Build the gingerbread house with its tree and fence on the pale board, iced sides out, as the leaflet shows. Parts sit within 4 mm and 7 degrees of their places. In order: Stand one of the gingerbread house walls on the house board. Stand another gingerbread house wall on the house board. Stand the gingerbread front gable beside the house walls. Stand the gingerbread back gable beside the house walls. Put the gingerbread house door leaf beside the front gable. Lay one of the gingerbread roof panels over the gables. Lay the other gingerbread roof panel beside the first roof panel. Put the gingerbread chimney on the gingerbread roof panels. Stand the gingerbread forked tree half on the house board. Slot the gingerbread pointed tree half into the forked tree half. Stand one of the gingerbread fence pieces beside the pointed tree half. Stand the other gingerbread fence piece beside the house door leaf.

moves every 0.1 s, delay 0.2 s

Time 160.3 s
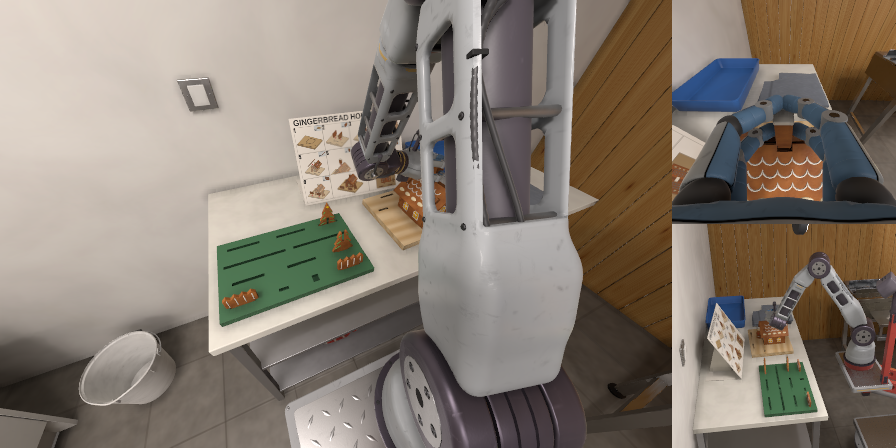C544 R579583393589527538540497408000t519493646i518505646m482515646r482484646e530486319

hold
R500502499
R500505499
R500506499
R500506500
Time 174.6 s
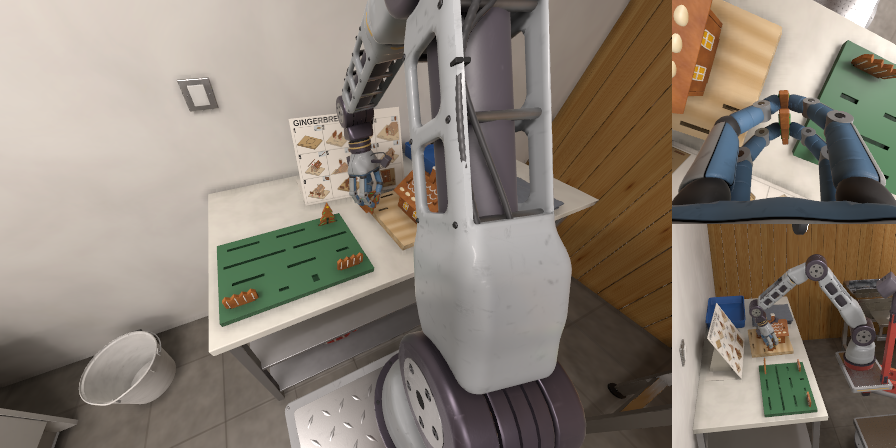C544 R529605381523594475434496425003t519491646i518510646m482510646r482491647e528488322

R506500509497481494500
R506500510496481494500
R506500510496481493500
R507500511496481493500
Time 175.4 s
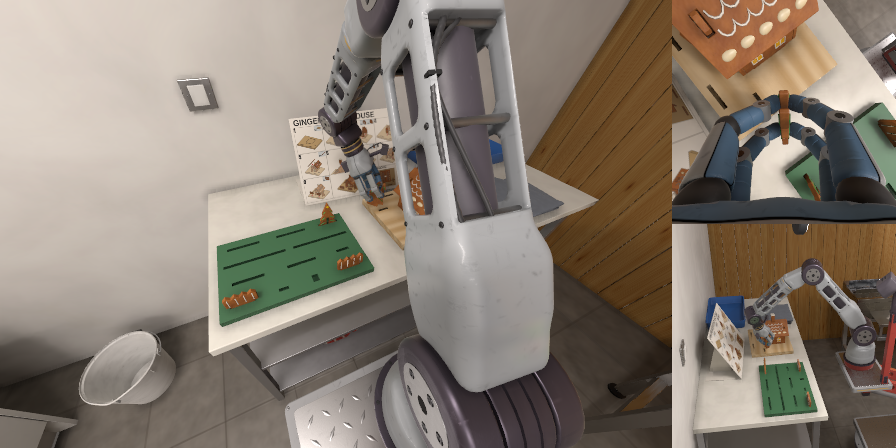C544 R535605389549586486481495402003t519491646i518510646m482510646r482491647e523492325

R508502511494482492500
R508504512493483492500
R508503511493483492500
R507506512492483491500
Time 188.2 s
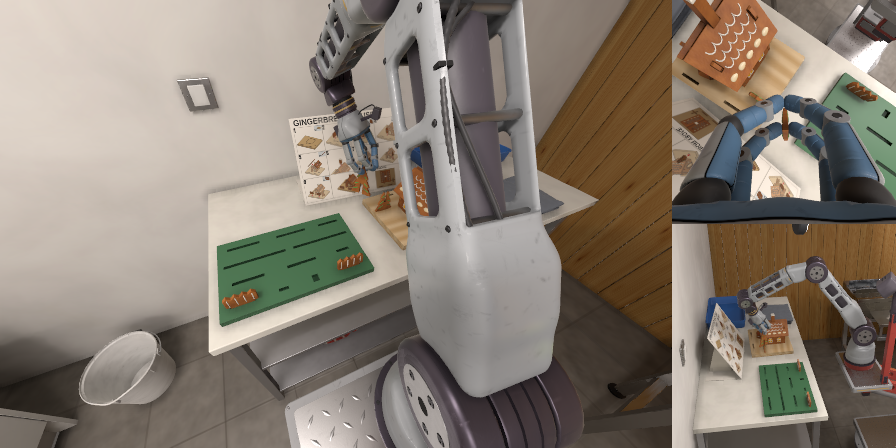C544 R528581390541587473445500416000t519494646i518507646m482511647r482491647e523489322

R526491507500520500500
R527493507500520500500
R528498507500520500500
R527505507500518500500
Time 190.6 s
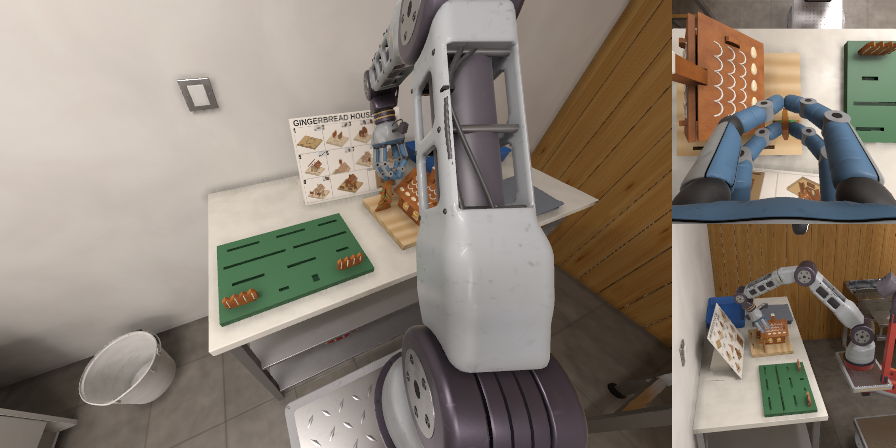C544 R547592395521587455409501459000t519494646i518507646m482511647r482491647e537500336

R500508500
R500505500
hold
hold
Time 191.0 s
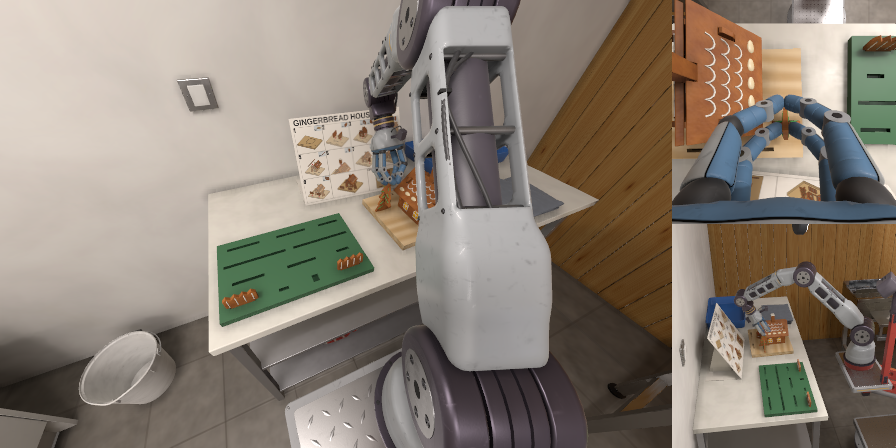C544 R547596395521587455409501459000t519494646i518507646m482511647r482491647e536501337

R500506500
R500512500
R500516500
R500514500
R500511501
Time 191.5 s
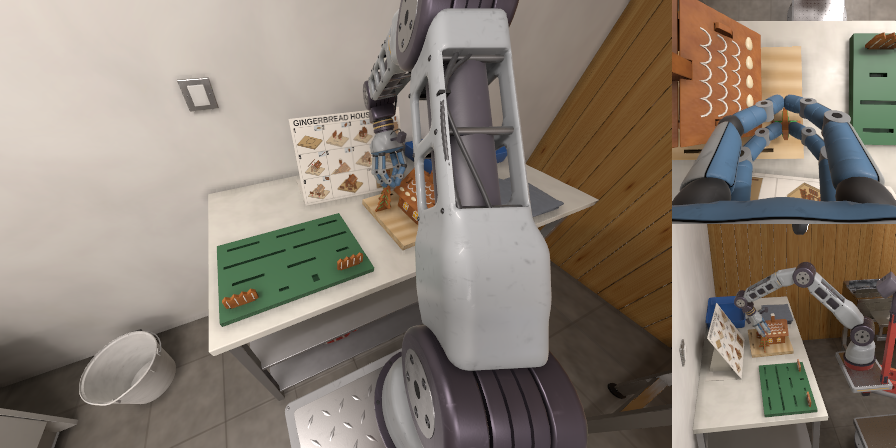C544 R547599395521587455409501459000t519494646i518507646m482511647r482491647e536502338

R500508501
hold
R500502500
hold
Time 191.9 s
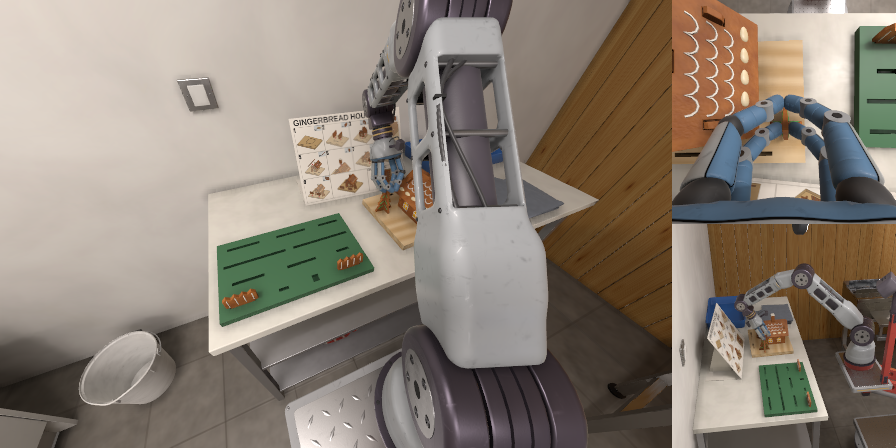C544 R547603395521587455409501459000t519494646i518507646m482511647r482491647e536504339

hold
Rt500501499i500498499m500495498r500505498
Rt500496500i500503500m500500499r500499499
Rt500490501i500509501m500505500r500493500
Rt500489501i500511501m500507500r500491500
Rm500508501r500492500
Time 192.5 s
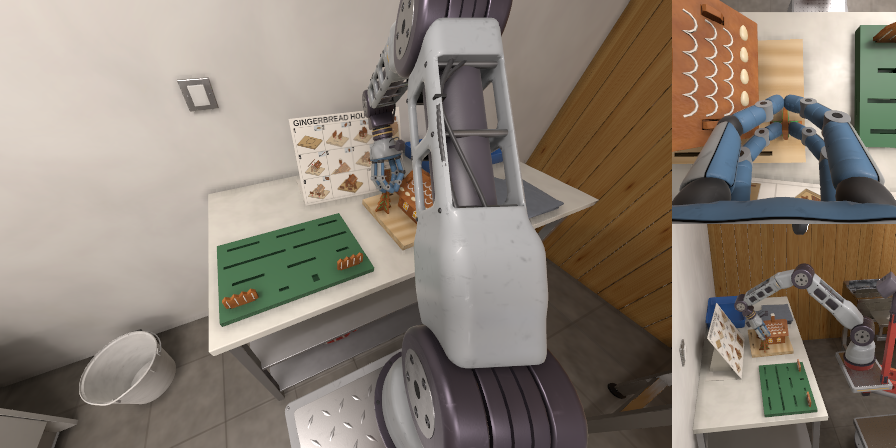C544 R547603395521587455409501459000t519493646i518508646m482511646r482491647e536504339

Ri500504500m500507501r500496500
Rm500502501
hold
Rm500499500
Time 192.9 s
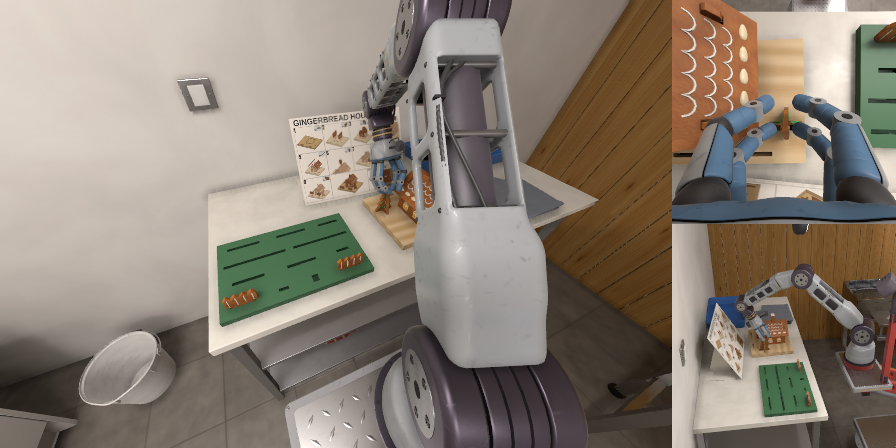C544 R547604395521587455409501459020t519482647i518518647m482518647r482482647e536504339

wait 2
R500491500
R500482500501500500500
R499473498503499500500
R495470495504498500500
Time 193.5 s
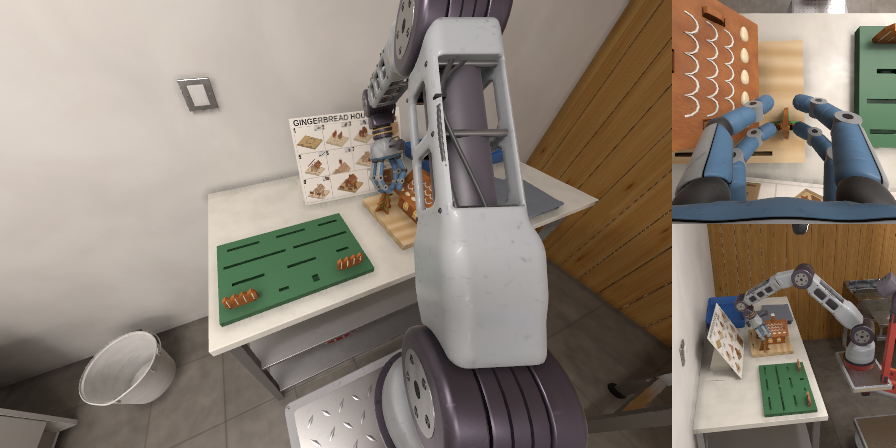C544 R547602395521587455409501459020t519482647i518518647m482518647r482482647e536503339

R484472486503495501500
R473479477502491501500
R464489469501487501500
R459498465500485501500
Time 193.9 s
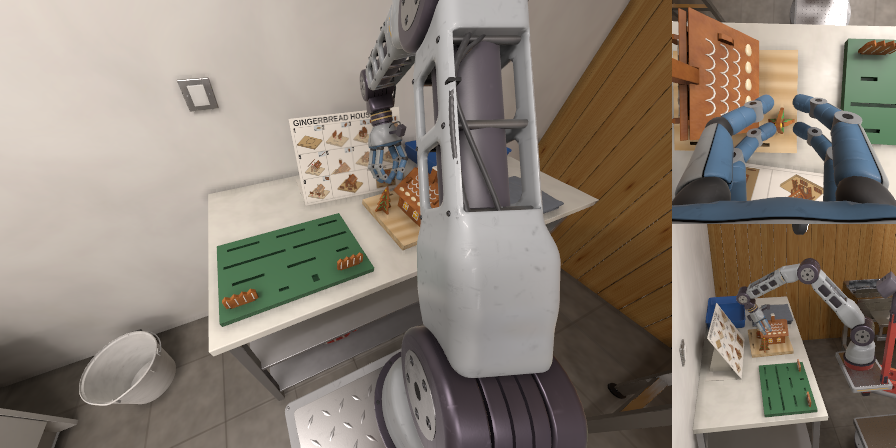C544 R543591391522589460411502455020t519482647i518518647m482518647r482482647e535496332

R457505463498484501500
R456507463498483501500
R457508463499483501500
R457509463499482502500
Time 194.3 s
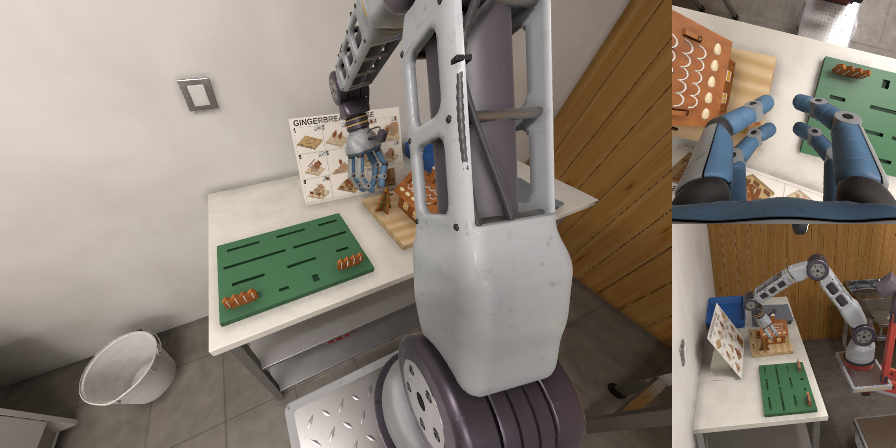C544 R527590378529589465422501437020t519482647i518518647m482518647r482482647e527487320

R457511464499481502500
R458511465499481502500
R459511465500481502500
R461511465500481503500
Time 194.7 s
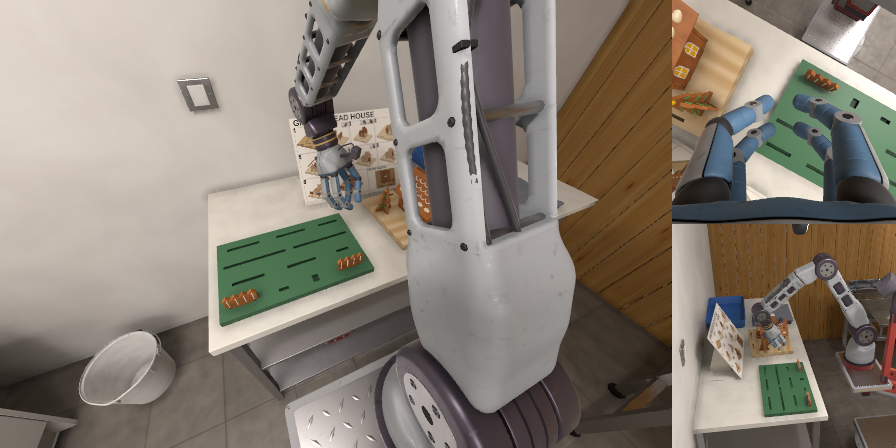C544 R509594363536589473441499419020t519482647i518518647m482518647r482482647e519483310

R461511466500481503500
R462511466500481503500
R462511467500481503500
R462511467500481503500
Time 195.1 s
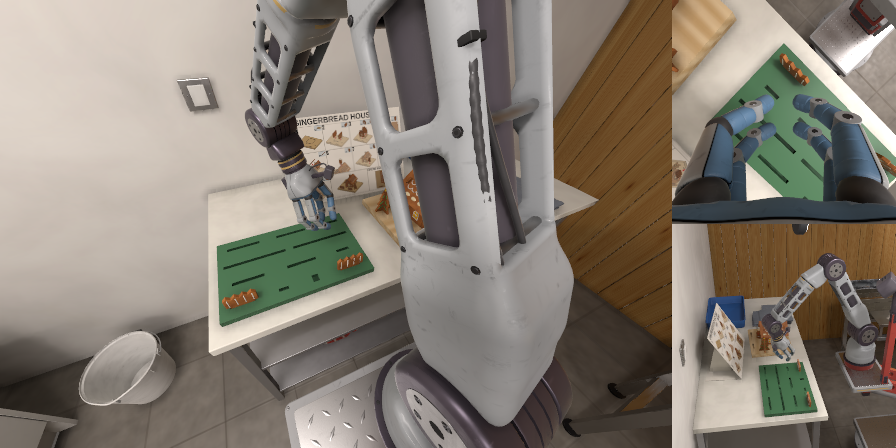C544 R493599350539591483465498406020t519482647i518518647m482518647r482482647e511480302

R462511467500481503500
R462511466500481504500
R462512466500481504500
R462512466500481504500
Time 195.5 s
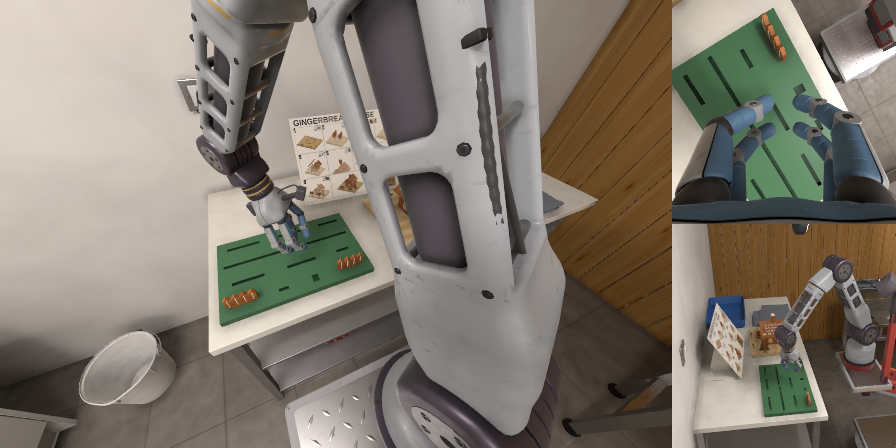C544 R478603337539592494492497400020t519482647i518518647m482518647r482482647e504479294

R462511467500482504500
R463511468500483504500
R467510471500485503500
R471508474500487503500
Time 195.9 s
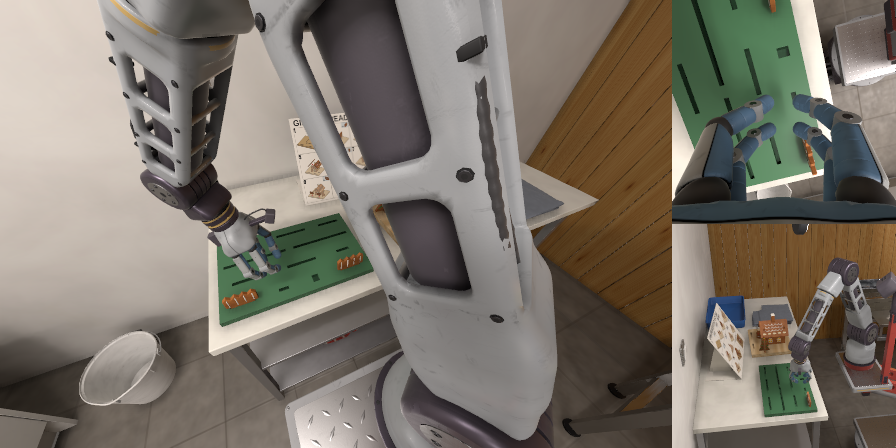C544 R462608324534594504518498402020t519482647i518518647m482518647r482482647e497480287

R476506479500490503500
R481505483500492502500
R489503490
hold
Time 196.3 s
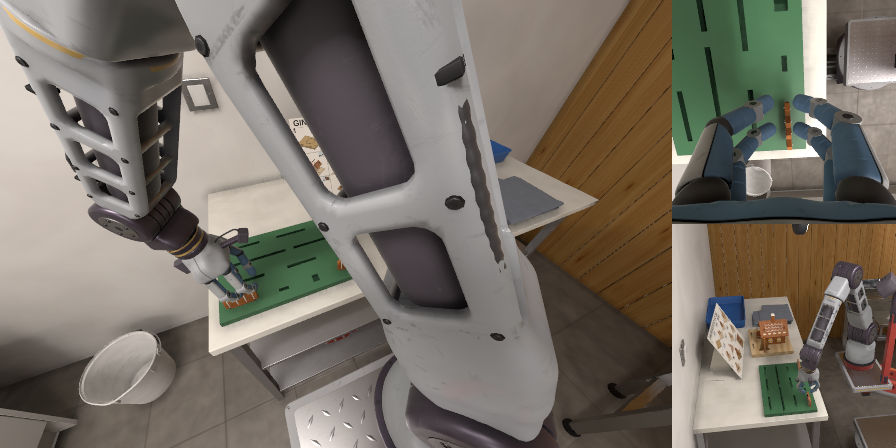C544 R451611314530595510535500406020t519482647i518518647m482518647r482482647e491481281

hold
hold
R501502501
R502504501
R502509501501500500500
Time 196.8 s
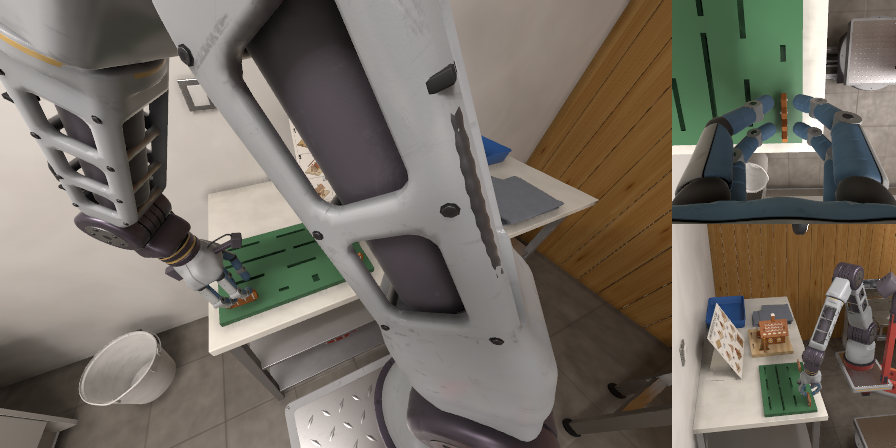C544 R449612313529595511537500407020t519482647i518518647m482518647r482482647e490482280

R501514500
R500518500
R500518500
R500514500
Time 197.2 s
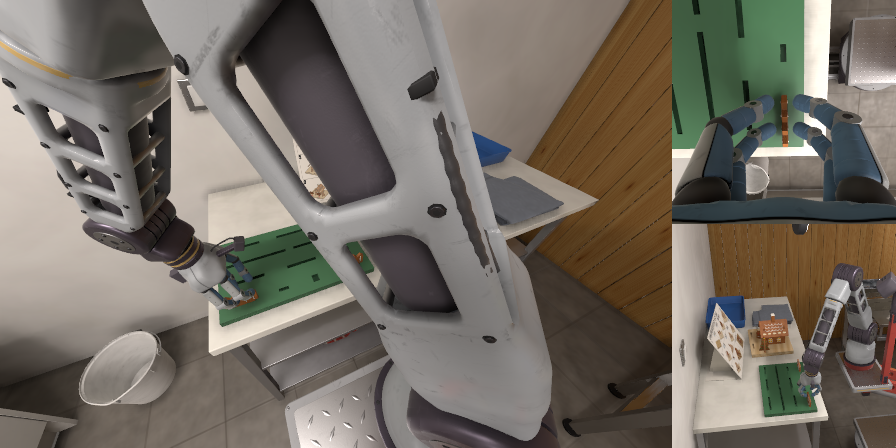C544 R450615313529595512537500407020t519482647i518518647m482518647r482482647e488483281

R500509500
R500504500
hold
hold
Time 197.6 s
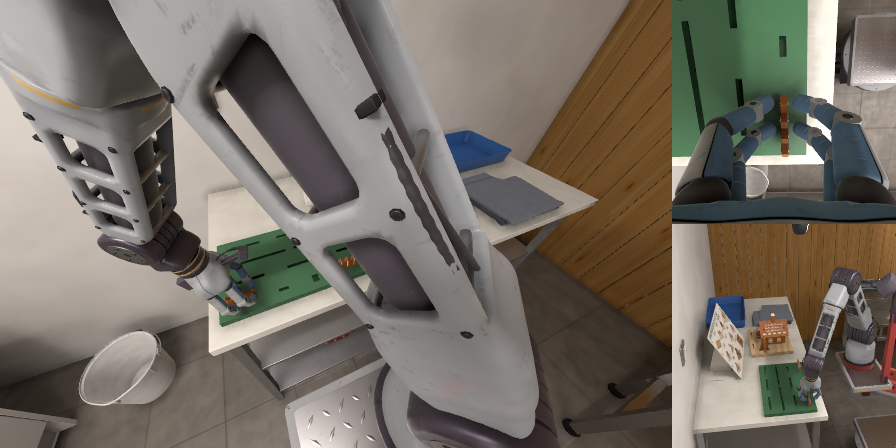C544 R450621313529595512537500407020t519482647i518518647m482518647r482482647e484486282

Rt500502500i500498500m500498500r500502500
Rt500506500i500495500m500494500r500505500
hold
Rt500506500i500495500m500494500r500505500
Rt500506500i500495500m500494500r500505500
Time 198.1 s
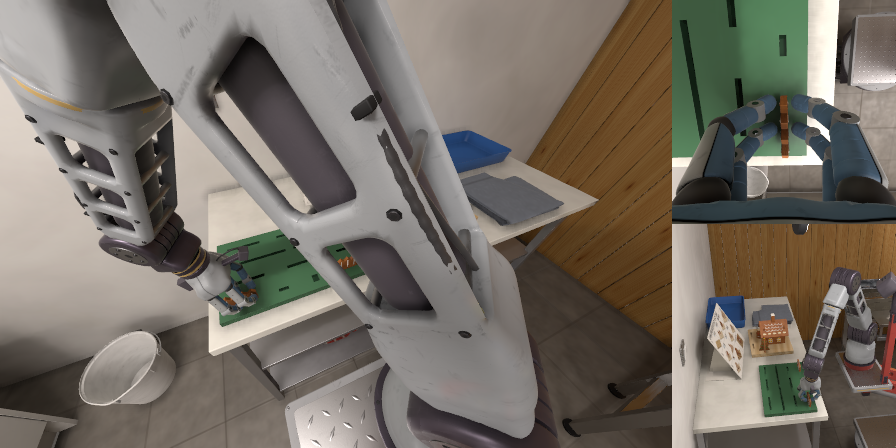C544 R450621313529595512537500407014t519486647i518515647m482515647r482485647e484486282

Rt500506500i500495500m500494500r500505500
Rt500501500i500499500m500499500r500505500
Rt500503499i500497499m500496498r500502499
Rt500506497i500492497m500491496r500507497
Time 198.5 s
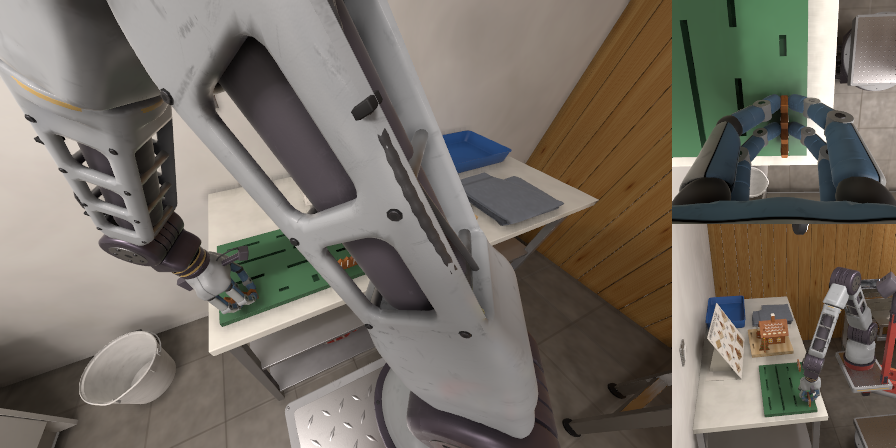C544 R450621313529595512537500407005t519491648i518512647m482511648r482489647e484486282

Rt500510495i500487494m500486493r500511494
Rt500511495i500485493m500484493r500513494
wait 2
R500494500
R500486500500501500500
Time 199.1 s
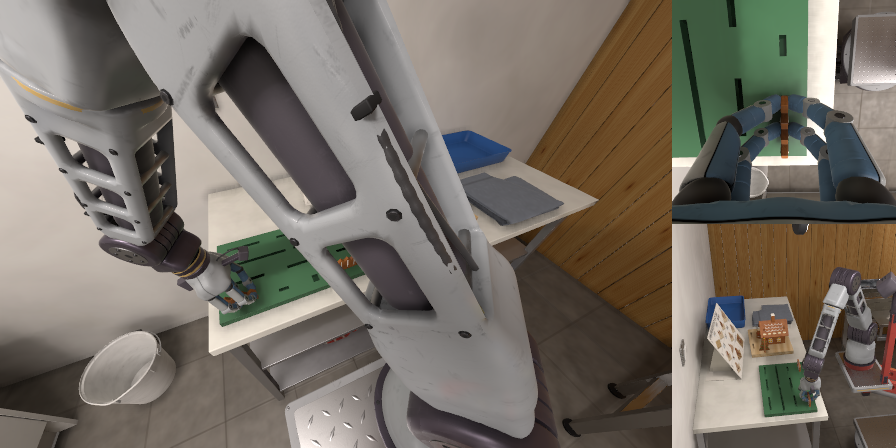C544 R450621313529595512537500407003t519492647i518510647m482510647r482491646e484486282

R501477501501503501500
R504473504502507503500
R510472510502512503500
R516474517502516503500
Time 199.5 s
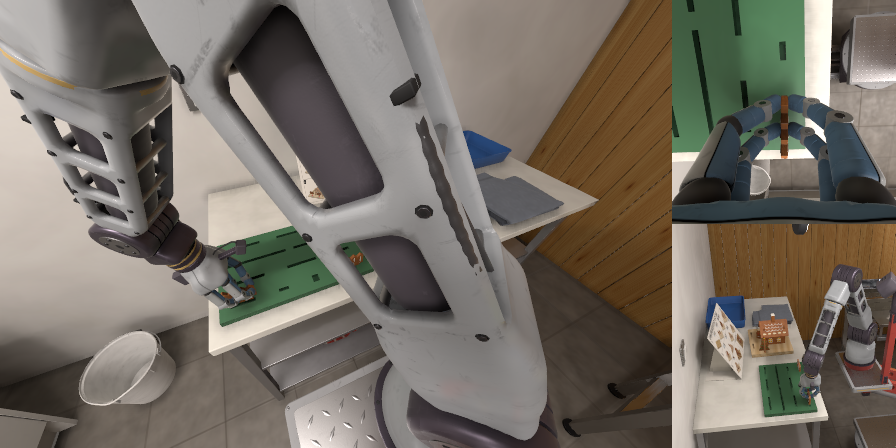C544 R450615313528595512535502406003t519492647i518510647m482510647r482491646e488483281

R519480522502519501500
R521485523502520500500
R520491524501520499500
R521492524501520499500
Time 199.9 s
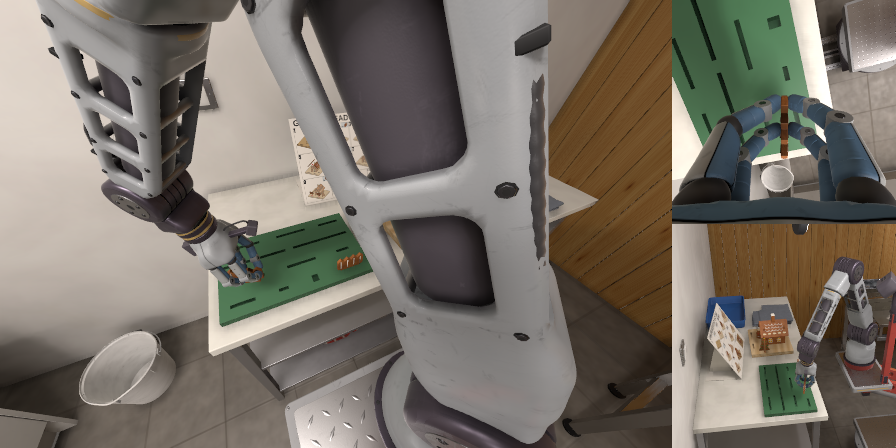C544 R456605320527596508512505401003t519492647i518510647m482510647r482491646e497478281

R521494524501520498500
R520495523501520498500
R520496523500520498500
R520496522500520498500
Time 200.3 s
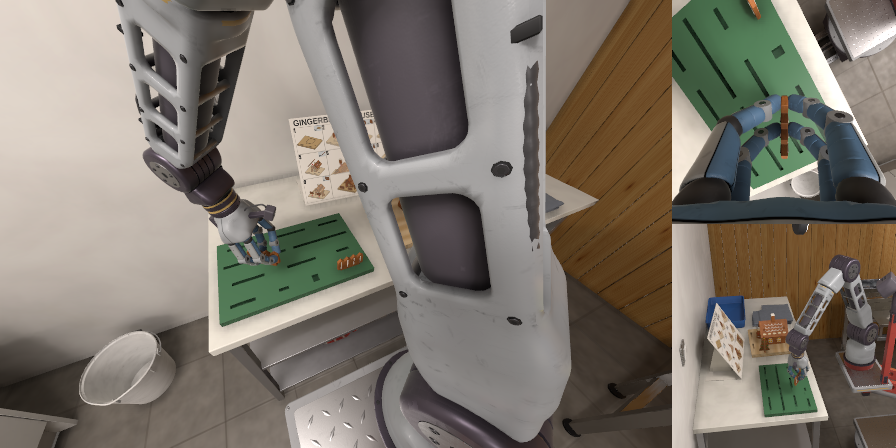C544 R465602329530595501484507401003t519492647i518510647m482510647r482491646e502478286

R520497522500520497500
R519497522500520497500
R519498522500520497500
R519497522501519498500
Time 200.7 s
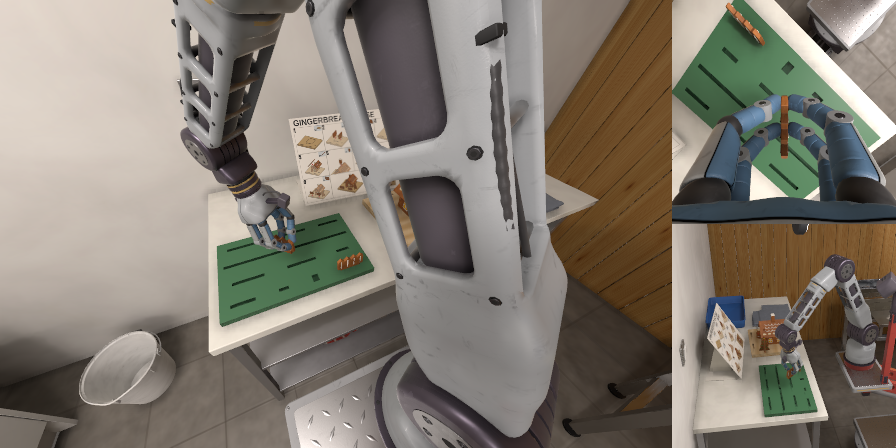C544 R473601338533594492457507410003t519492647i518510647m482510647r482491646e504479292

R519498522500519498500
R519497521500520497500
R519499522500520497500
R519498521500520497500
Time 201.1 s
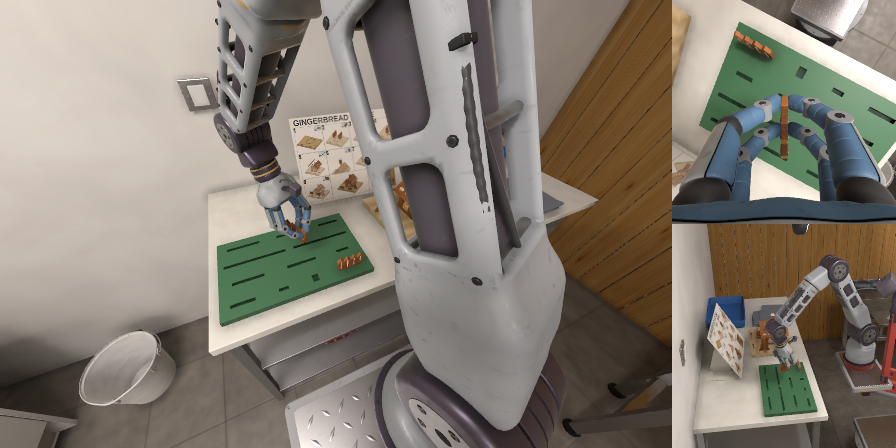C544 R481600346532593483435509425003t519492647i518510647m482510647r482491646e506480298

R520499522500519497500
R519498522500519497500
R520499522499520497500
R520499522499520497500
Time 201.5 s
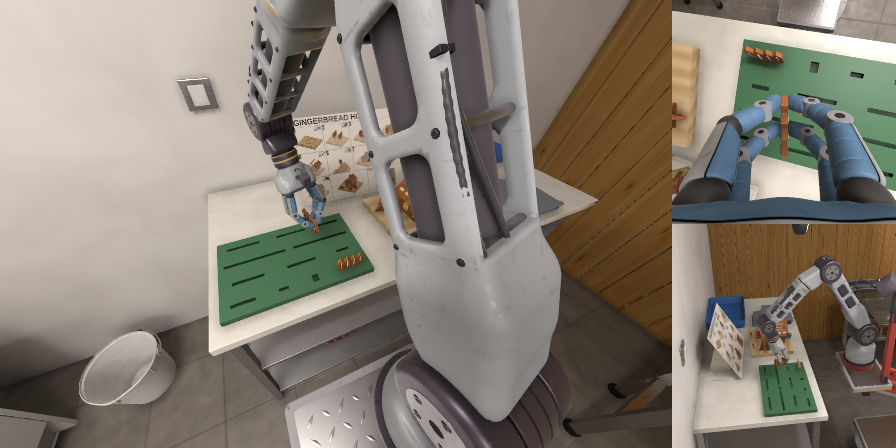C544 R489599355530592475417512446003t519492647i518510647m482510647r482491646e509483306

R520499522500520497500
R520499522500519497500
R521499522499519497500
R521500523499520497500
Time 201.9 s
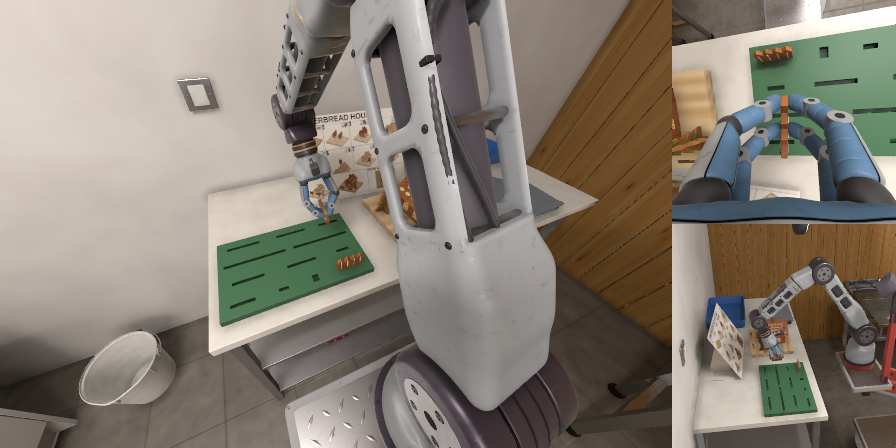C544 R496598363525591466406515471003t519492647i518510647m482510647r482491646e513486313

R521499523499520497500
R521499523499520497500m500486494
R522500524499519496500
R523500525499519496500
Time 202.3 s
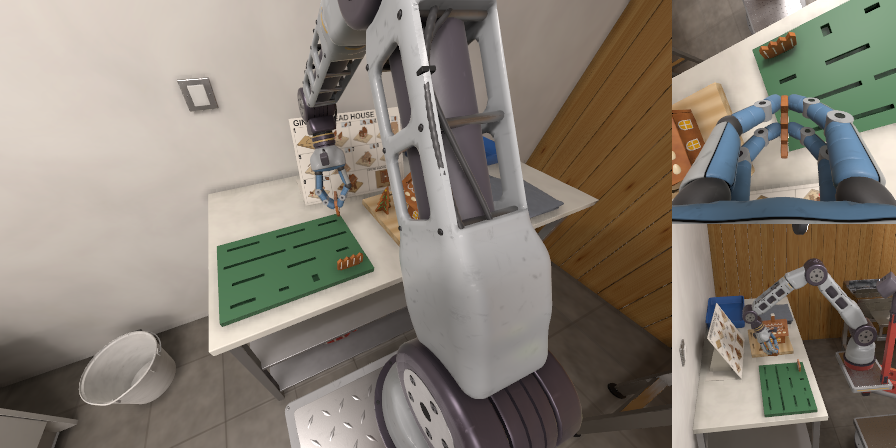C544 R505598372518589458402519497003t519492647i518510647m482510647r482491646e518490321

R523500525499519497500
R524500525499520497500
R524501526499520497500
R525501527499520497500
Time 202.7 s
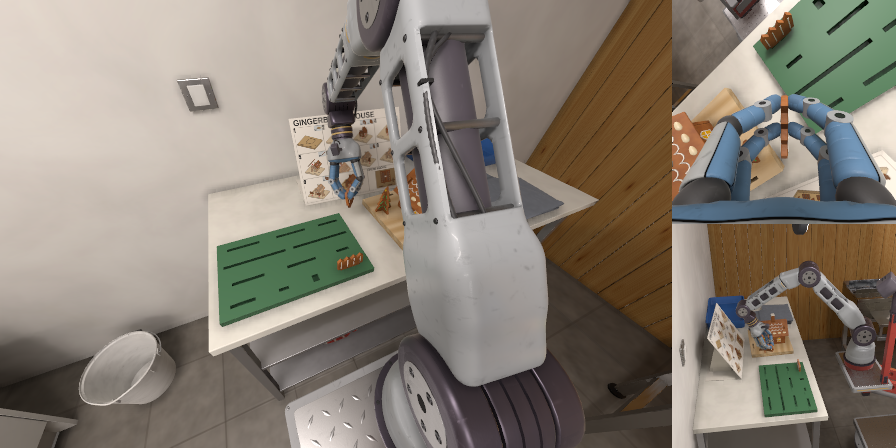C544 R514598382510587453406524523003t519492647i518510647m482510647r482491646e523495329

R526501528499519497500
R527501528499519497500
R528502529499520497500
R530502531499520497500
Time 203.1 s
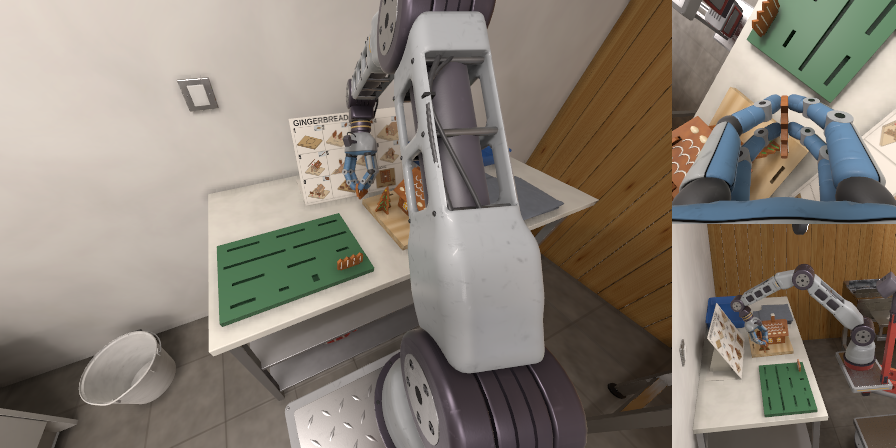C544 R524598393500586450417528548003t519492647i518510647m482510647r482491646e530502338

R531504533499520497500
R532506534500520497500
R533510534500519497500
R532514534500518498500
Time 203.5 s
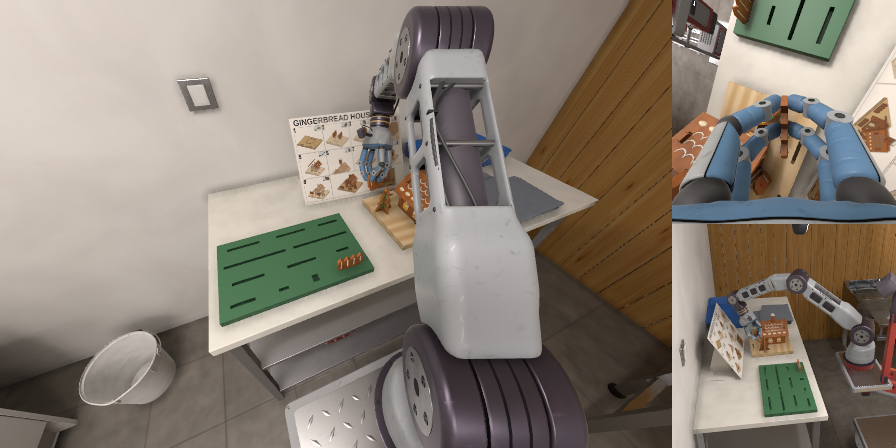C544 R536599405490586450435533568003t519492647i518510647m482510647r482491646e539512346

R526521528499515498500
R519526520498512498500
R510528511498508499500
R505525505498504499500
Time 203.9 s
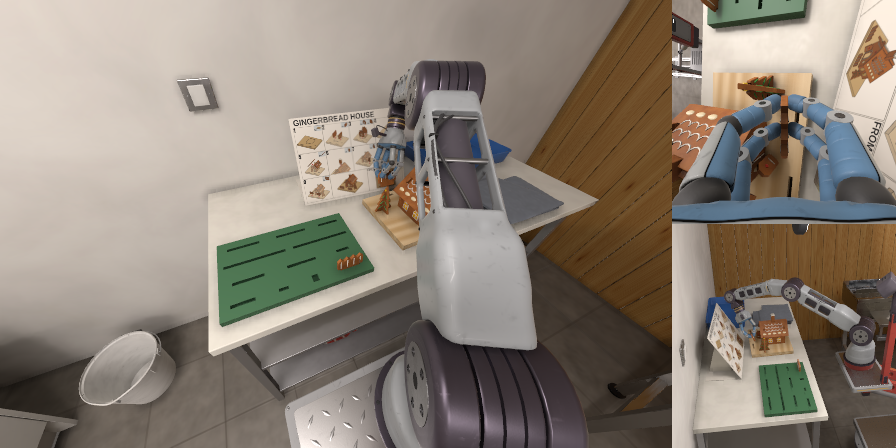C544 R547606417481586452454535581003t519492647i518510647m482510647r482491646e548528355

R501515501499502500500
hold
R500500500500500500500
hold
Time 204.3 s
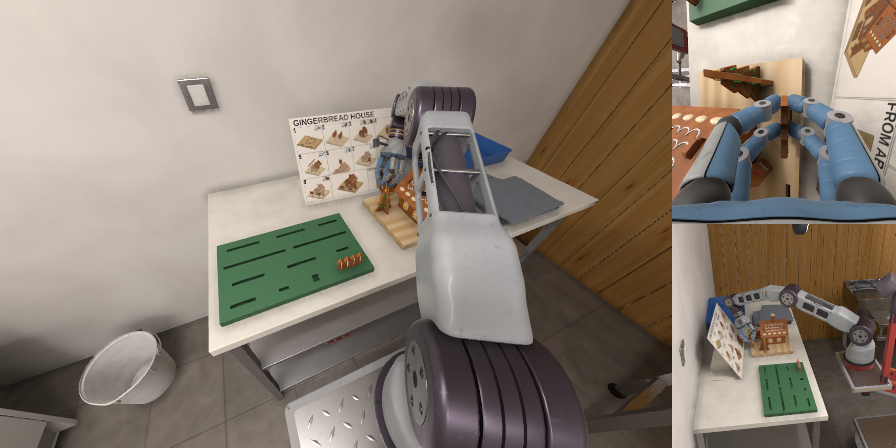C544 R549614419479585451459538583003t519492647i518510647m482510647r482491646e551538359

hold
R500502500500499501500
R501505499499499501500
R501507499
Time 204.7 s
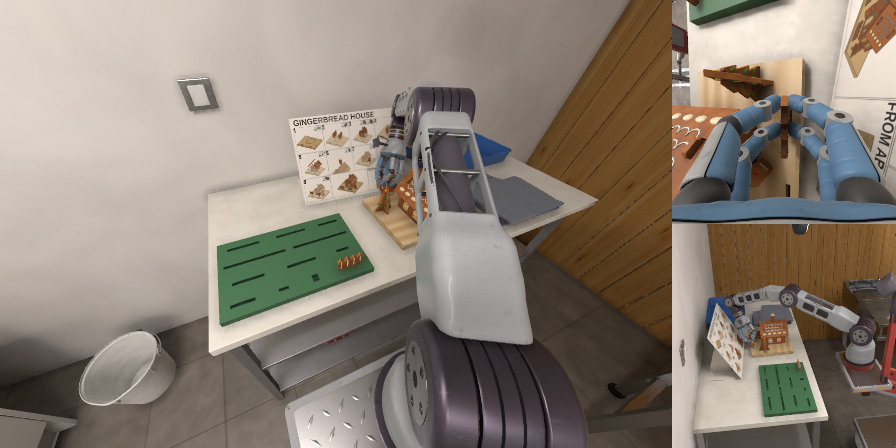C544 R549614419479585451459538583003t519492647i518510647m482510647r482491646e551538359

R501507499
R499505501
R499503502
R498502503
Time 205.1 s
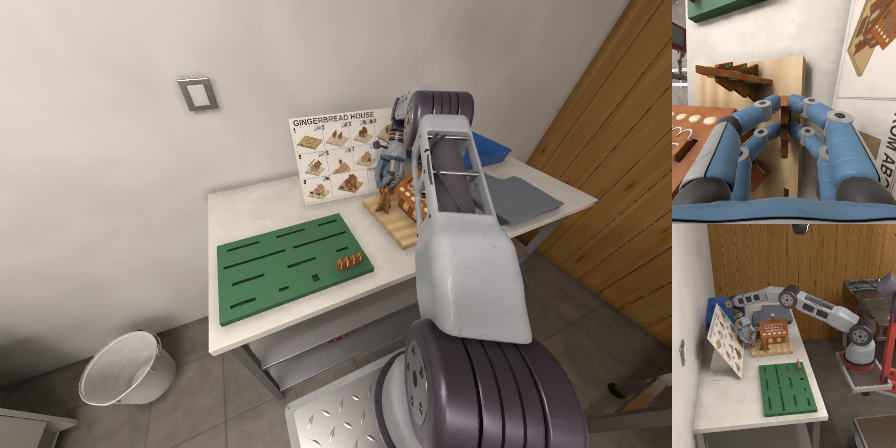C544 R550617419479584450458538582003t519492647i518510647m482510647r482491646e551540359

R499501503501500501500
R500501501505500503500
R502500498510501505500
R503500494511501505500i500485493m500488495r500514494
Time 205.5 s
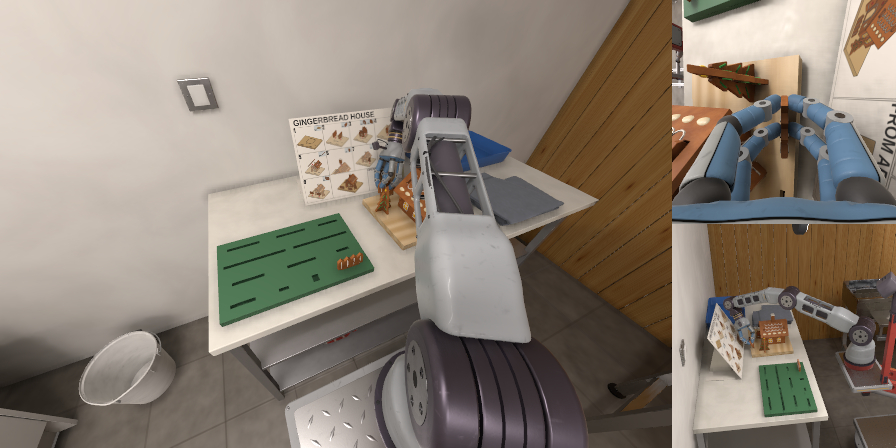C544 R549618420478584451457537582003t519492647i518511647m482509647r482490646e551541360

R503501493510501504500
R504502494506501502500
R504501494503501500500
R502504495502500497500
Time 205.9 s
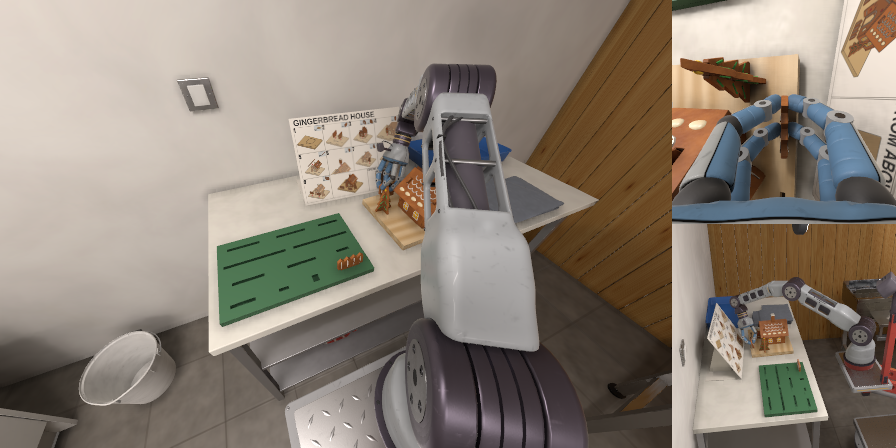C544 R550618418472589463457523587003t519492647i518511647m482510647r482491646e553529355

R500503495503499494500
Ri500486494m500485494r500511495
hold
hold
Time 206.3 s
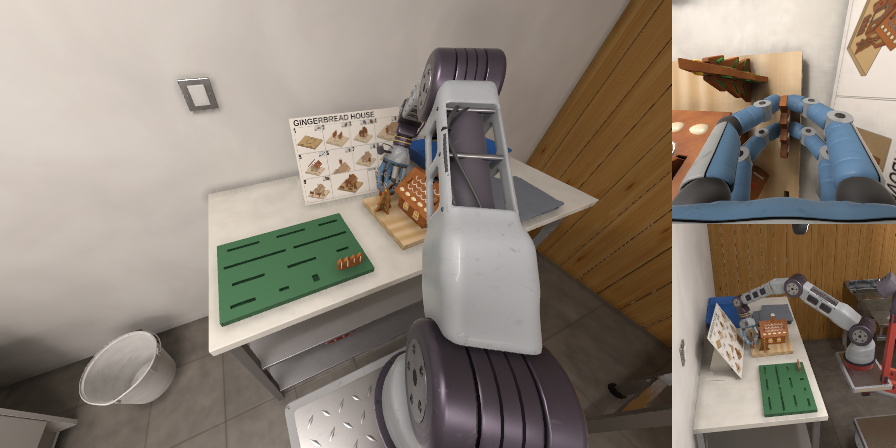C544 R550619417476591467457521588003t519491647i518510646m482511647r482492646e553523352

R501501499
hold
R500502499500501498500
R500504499500501497500
R499505499500501497500
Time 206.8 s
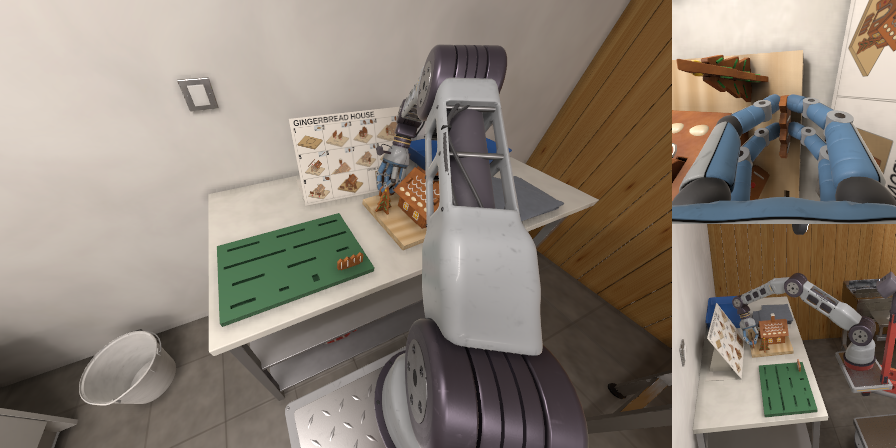C544 R550619417477591467457521588003t519491647i518510646m482511647r482491646e552522352

R500505499500500498500
hold
R501502499
hold
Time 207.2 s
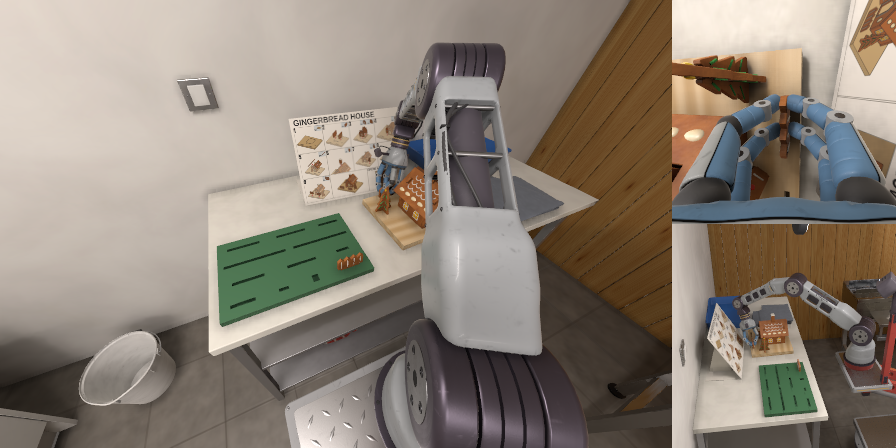C544 R550621417479592468458521588003t519491647i518510646m482511647r482491646e551522352

hold
Rt500506498i500493498m500492498r500506498
Rt500501500i500499500m500499500r500501500
Rt500499500i500501500m500501500r500499500
hold
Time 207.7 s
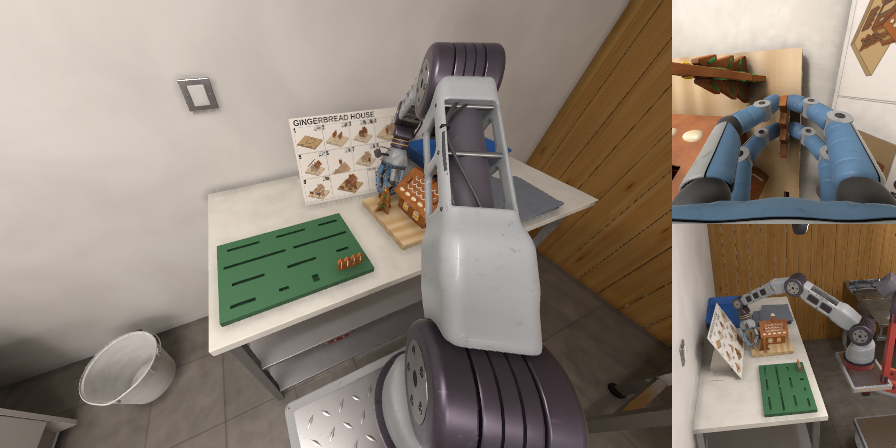C544 R550621417480593468458521588004t519491648i518510646m482511647r482491647e551522352

Rt500499499i500501499m500500499r500499499
Rm500501499
Rt500495500i500505500m500504500r500495500
Rt500494499i500506500m500505499r500494500
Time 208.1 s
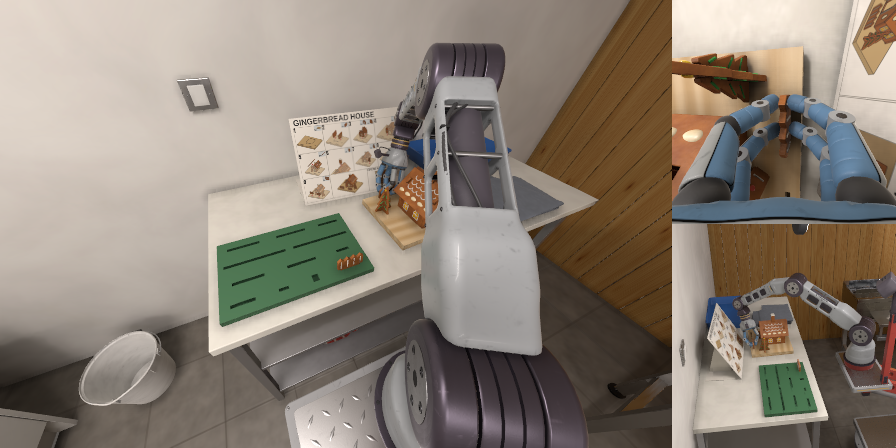C544 R550621416480592468458522588007t519488647i518512646m482513647r482490646e551522352

Rt500496500i500504501m500503500r500496501
Rm500501500
Rt500501500i500499500m500499500r500499500
Ri500499500
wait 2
R505493502t500498500i500502500m500502500r500498500
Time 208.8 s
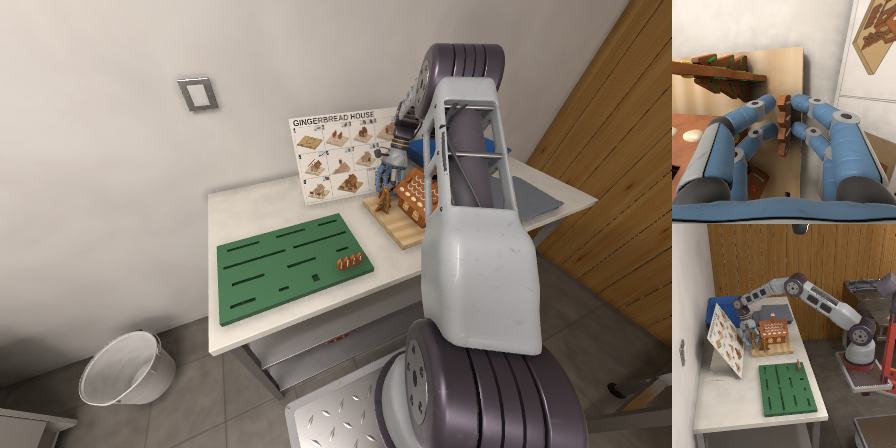C544 R550621416480592468458522588016t519484647i518516647m482516647r482484646e551522352

R511486505
R517478509
R518473513
R512466520500501502500
R501462523500501504500
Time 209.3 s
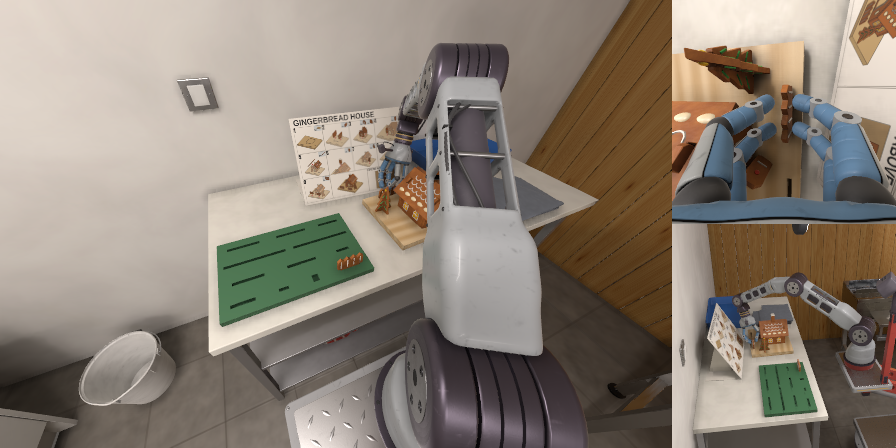C544 R554616418480592468458522588020t519482647i518518647m482518647r482482646e553522352

R485461510500501505500
R474462490500500505500
R469470469500501506500
R471482456500501507500
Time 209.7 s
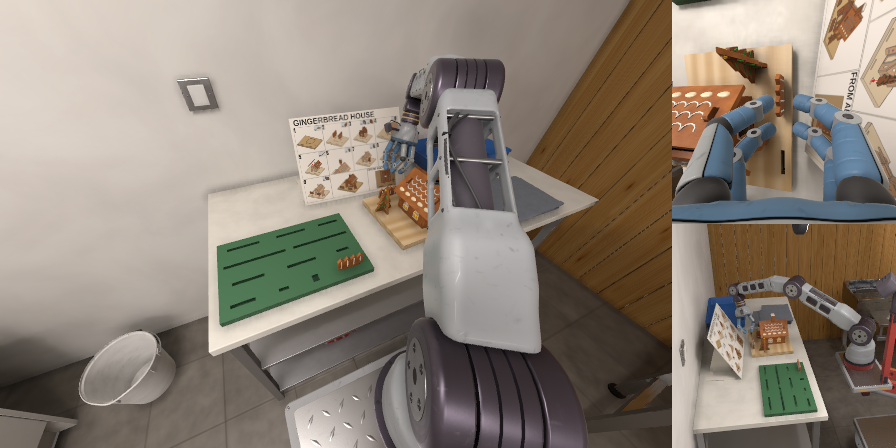C544 R555602425476592468459520589020t519482647i518518647m482518647r482482646e554526353

R473490447500501508500
R474495446500501508500
R475498445500502507500
R476500445500502507500
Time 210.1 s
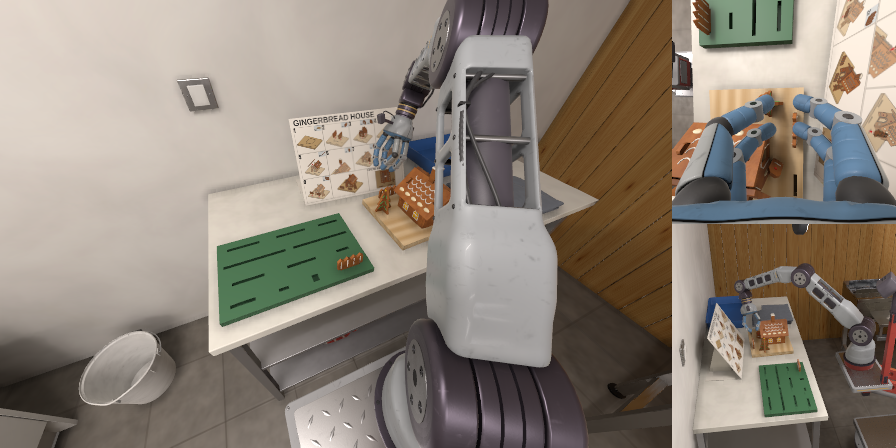C544 R543593410467589469458515589020t519482647i518518647m482518647r482482646e550505340

R477502444501502508500
R478504444500501508500
R479505443500501508500
R479507444500502508500
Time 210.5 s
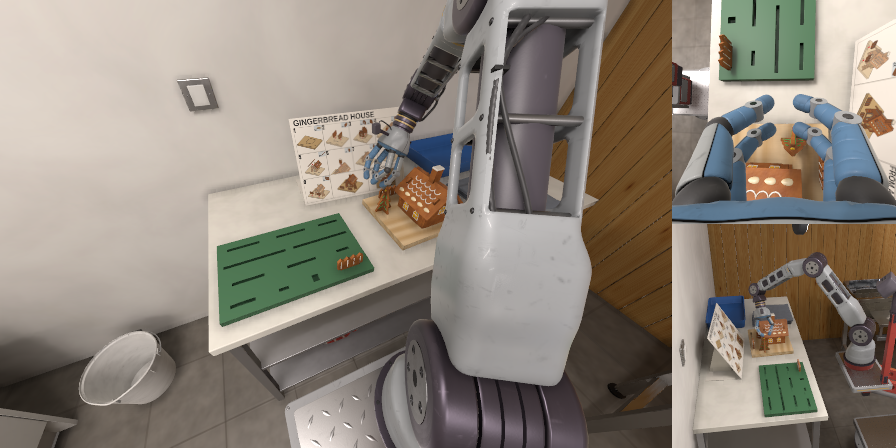C544 R532592388457586471459510591020t519482647i518518647m482518647r482482646e548490325

R480509444500502507500
R481512445500502507500
R482514447500501506500
R483517451500501506500
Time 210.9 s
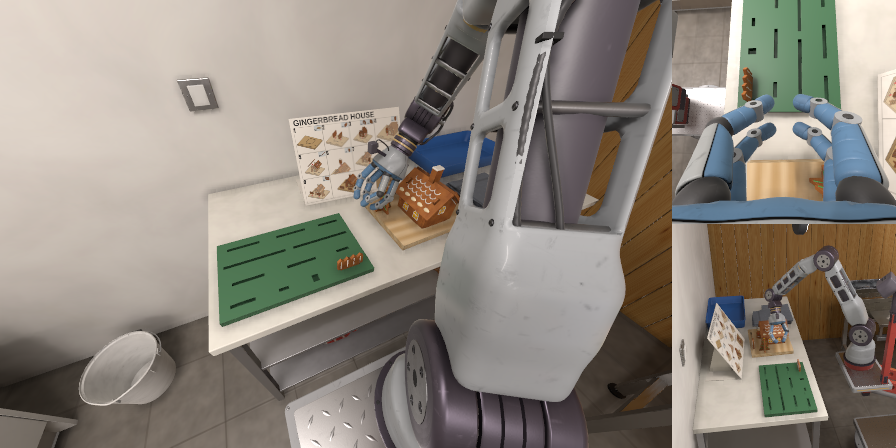C544 R523595365448581473461505592020t519482647i518518647m482518647r482482646e546481311

R485519458500501505500
R488521465500501504500
R492522476500501503500
R495522486
